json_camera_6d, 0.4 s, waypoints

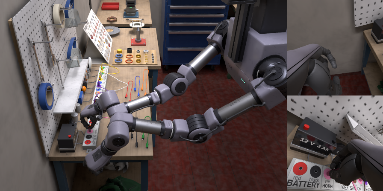R -265 151 1447, -6 78 62, -93 -26 24, 5, tips 15 38 123, 21 55 125, 5 61 126, -12 43 55, -28 40 50. L -178 284 1186, 7 63 78, 93 -32 18, 10, tips 16 -29 108, 22 -64 109, 5 -43 74, -11 -40 66, -27 -38 59. Base. Camera 1000, 0 -83 -56
{"right": {"position": [-0.265, 0.151, 1.447], "rotation": [-0.354, 0.569, -0.743, -0.934, -0.263, 0.244], "gripper": 0.005, "thumb": [0.015, 0.038, 0.123], "index": [0.021, 0.055, 0.125], "middle": [0.005, 0.061, 0.126], "ring": [-0.012, 0.043, 0.055], "little": [-0.028, 0.040, 0.050]}, "left": {"position": [-0.178, 0.284, 1.186], "rotation": [-0.361, -0.710, 0.605, 0.930, -0.319, 0.180], "gripper": 0.010, "thumb": [0.016, -0.029, 0.108], "index": [0.022, -0.064, 0.109], "middle": [0.005, -0.043, 0.074], "ring": [-0.011, -0.040, 0.066], "little": [-0.027, -0.038, 0.059]}, "base": [0.000, 0.000, 0.000]}

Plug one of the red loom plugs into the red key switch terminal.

{"right": {"position": [-0.259, 0.117, 1.419], "rotation": [-0.281, 0.528, -0.801, -0.959, -0.135, 0.248], "gripper": 0.023, "thumb": [0.015, 0.028, 0.124], "index": [0.022, 0.066, 0.126], "middle": [0.005, 0.066, 0.125], "ring": [-0.012, 0.041, 0.064], "little": [-0.027, 0.038, 0.058]}, "left": {"position": [-0.175, 0.321, 1.156], "rotation": [-0.307, -0.543, 0.782, 0.952, -0.178, 0.249], "gripper": 0.010, "thumb": [0.016, -0.029, 0.108], "index": [0.023, -0.064, 0.109], "middle": [0.005, -0.043, 0.074], "ring": [-0.011, -0.040, 0.066], "little": [-0.028, -0.037, 0.059]}, "base": [0.000, 0.000, 0.000]}
